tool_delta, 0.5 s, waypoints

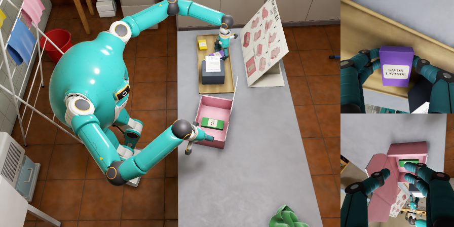R 51 1165 632, 34 88 33, -90 20 39, 25, tips 0 -22 146, 12 21 146, -12 21 147. L 191 1354 1261, -6 100 -2, 33 0 -94, 50, tips 0 33 145, 12 -35 146, -12 -34 147. Base. Camera 1386, -6 84 54, 100 7 0

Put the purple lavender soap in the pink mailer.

R500500500t500500500i500500501m500500500 L495500425499500517485t500490498i500505500m500512498 B500500500
